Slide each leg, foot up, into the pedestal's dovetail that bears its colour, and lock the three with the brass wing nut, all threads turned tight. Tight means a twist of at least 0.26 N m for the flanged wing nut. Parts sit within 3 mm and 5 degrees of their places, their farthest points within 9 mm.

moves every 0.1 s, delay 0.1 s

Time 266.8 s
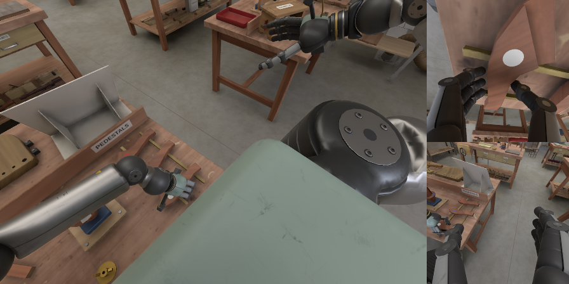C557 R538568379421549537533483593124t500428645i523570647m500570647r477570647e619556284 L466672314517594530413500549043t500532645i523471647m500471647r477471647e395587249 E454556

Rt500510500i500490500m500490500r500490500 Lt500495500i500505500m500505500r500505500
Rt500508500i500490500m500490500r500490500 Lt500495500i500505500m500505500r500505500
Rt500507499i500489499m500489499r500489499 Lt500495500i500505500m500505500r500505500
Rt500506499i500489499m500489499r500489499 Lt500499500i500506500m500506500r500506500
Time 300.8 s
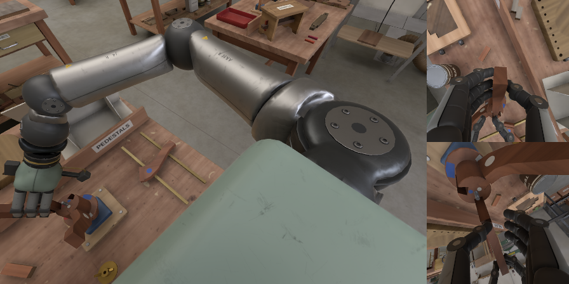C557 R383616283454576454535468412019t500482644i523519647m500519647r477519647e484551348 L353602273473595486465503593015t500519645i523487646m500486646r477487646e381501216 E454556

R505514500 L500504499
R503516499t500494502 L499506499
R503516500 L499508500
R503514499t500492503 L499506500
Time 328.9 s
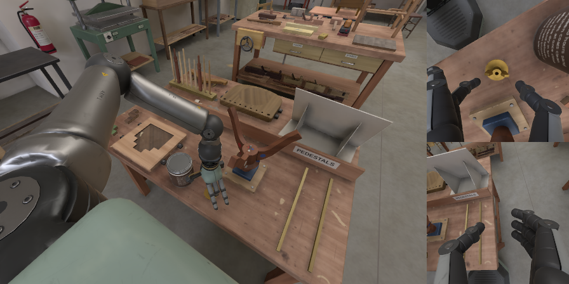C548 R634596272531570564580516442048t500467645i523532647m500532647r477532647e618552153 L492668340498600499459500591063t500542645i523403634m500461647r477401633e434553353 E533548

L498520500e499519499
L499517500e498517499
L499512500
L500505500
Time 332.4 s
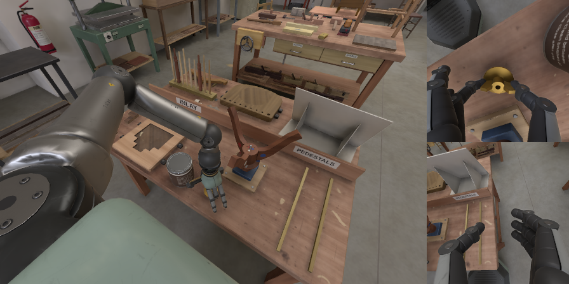C548 R634596272531570564580516442048t500467645i523532647m500532647r477532647e619552153 L493672339500600500460500592041t500531644i523413641m500472646r477412640e434558352 E533548

L496469503i500507504r500505503
L493466508
L489464513r500504502
L487461516e481478494
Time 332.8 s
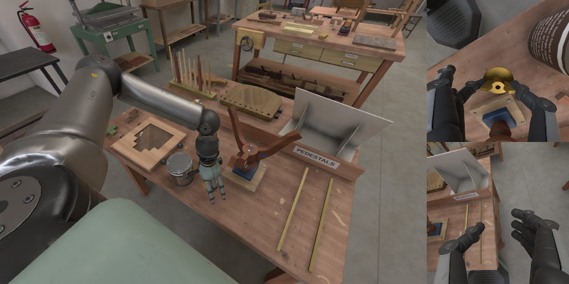C548 R634596272531570564580516442048t500467645i523532647m500532647r477532647e619552153 L490657343500600501460499592041t500531644i523420645m500472646r477417643e426549351 E533548

L485459518e480476493
Re500499501 L485458518i500501500r500502501e480481491
L487453518e483481491
L490450515e488474491
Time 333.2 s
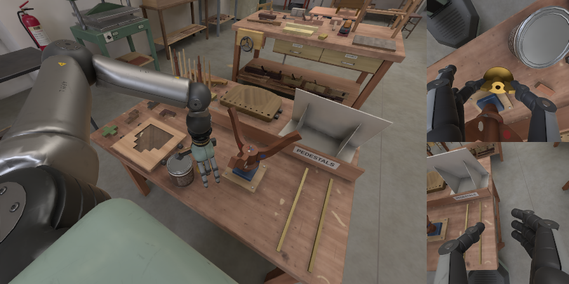C548 R634596272531570564580516442048t500467645i523532647m500532647r477532647e619552153 L484638351500600500460499592041t500531644i523421645m500472646r477420644e416540347 E533548

L496445513i500501500r500501500e495464491
L499446508499500500500e500464491
L502448506e503465491
L504448506r500502501e507463490
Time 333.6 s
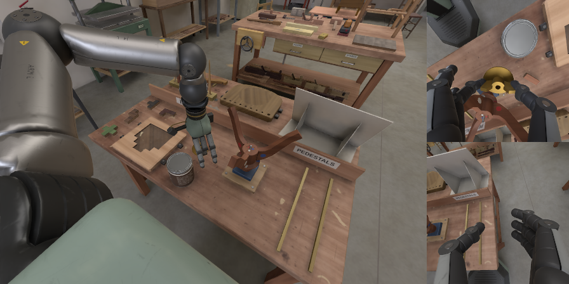C548 R634596272531570564580516442048t500467645i523532647m500532647r477532647e619552153 L484618356500600500460500592041t500531644i523422645m500472646r477421645e414529344 E533548

L511455506500498500500e515465492
L522467507500496500500e525473498
L534480509500494500500e537481505
L543494510500492500500
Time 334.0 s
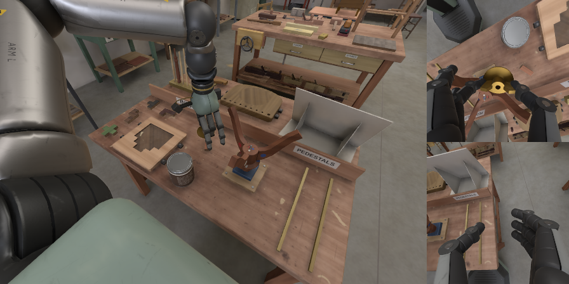C548 R634596272532570564580516442048t500467645i523532647m500532647r477532647e619552153 L491601360500600500456500590041t500531644i523422645m500472646r477422645e420514341 E533548

L548503510501491500500
L549506509501490500500
L548506508500490499500
L548506508500490499500
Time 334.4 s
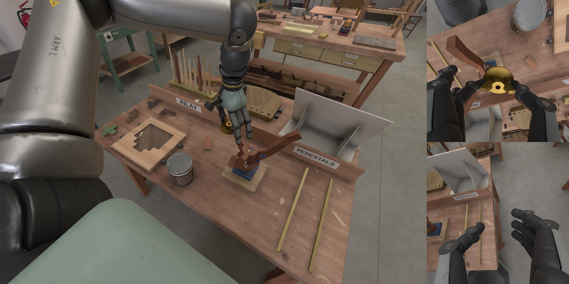C548 R634596272531570564580516442048t500467645i523532647m500532647r477532647e618552153 L515603364499600500442500582041t500531644i523422645m500472646r477423646e445512345 E533548

L544512508501491499500
L540521507501492499500
L528529506500494499500e534517502
L515535504e522519504
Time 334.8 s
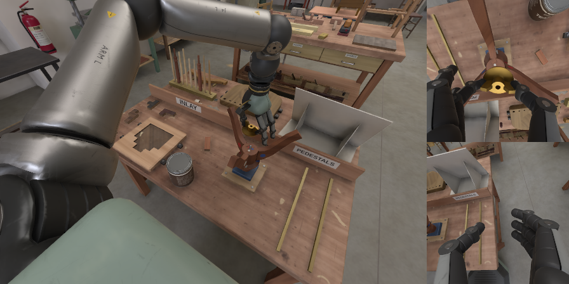C548 R633596272531570564580516442048t500467645i523532647m500532647r477532647e618552153 L531610366499600500433500575041t500531644i523422645m500472646r477423646e460516346 E533548

L504530502501499499500
L499520501
L497509500
L498501499e501507502
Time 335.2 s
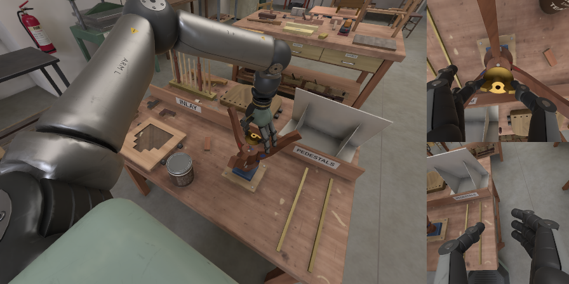C548 R633596272531570564580516442048t500467645i523532647m500532647r477532647e618552153 L534622367500600500432500573041t500531644i523422645m500472646r477423646e466523347 E533548

Le501505501
hold
hold
hold
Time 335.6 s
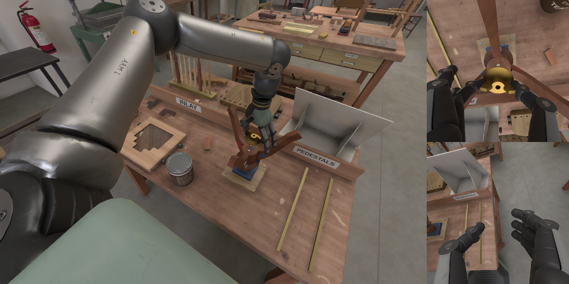C548 R633596272531570564580516442048t500467645i523532647m500532647r477532647e618552153 L534622367500600500432500573041t500531644i523422645m500472646r477423646e466524347 E533548

hold
L497499499
hold
hold
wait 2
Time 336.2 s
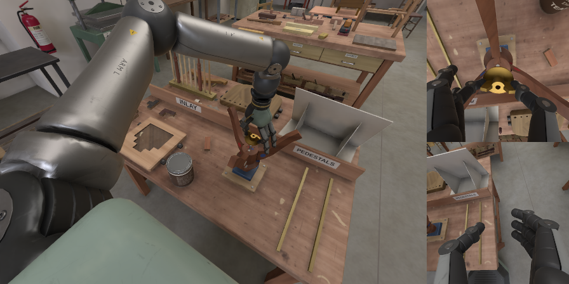C548 R633596272531570564580516442048t500467645i523532647m500532647r477532647e618552153 L534622367500600501432500573041t500531644i523422645m500472646r477423646e465524348 E533548

L498502500
L498507500499500499500
L498511500
L498511500499500498500
L498511499499500498500
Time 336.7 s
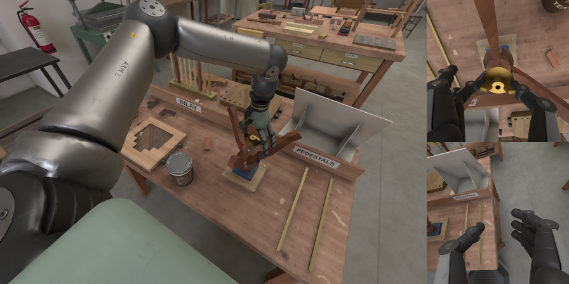C548 R633596272531570564580516442048t500467645i523532647m500532647r477532647e618552153 L534626367501600499432501573041t500531644i523422645m500472646r477423646e465527349 E533548

L498509499
L498507500
L498506500
L498506499
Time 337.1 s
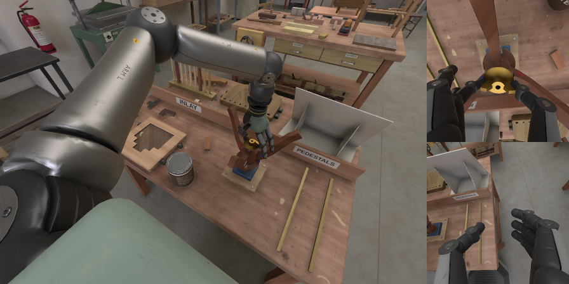C548 R633596272531570564580516442048t500467645i523532647m500532647r477532647e618552153 L534630367502600499432503573041t500531644i523422645m500472646r477423646e465529349 E533548

L498504499
L499502500
hold
hold
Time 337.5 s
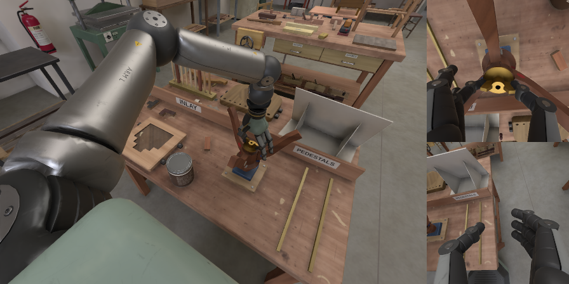C548 R633596272531570564580516442048t500467645i523532647m500532647r477532647e618552153 L534632367502600498432503573041t500531644i523422645m500472646r477423646e465530349 E533548

hold
hold
L498500499
L498501499
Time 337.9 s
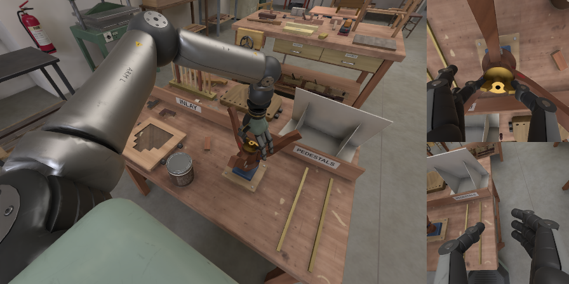C548 R633596272531570564580516442048t500467645i523532647m500532647r477532647e618552153 L534632367502600499432503573041t500531644i523422645m500472646r477423646e465530350 E533548

L498503500
L498504500
L499504499
L499502500500501499500
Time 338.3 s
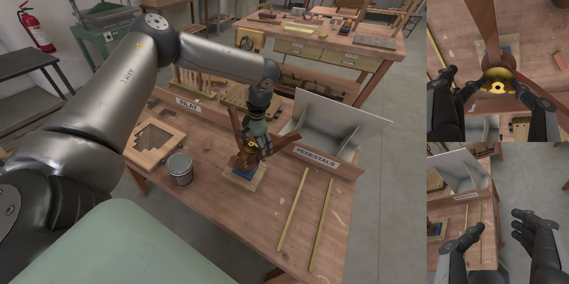C548 R633596272531570564580516442048t500467645i523532647m500532647r477532647e618552153 L533634367502600498432503573041t500531644i523422645m500472646r477423646e465532350 E533548

L499500500500508499500
L499500500500516500500
L499500500500519501500
L498500500500518500500e506495498
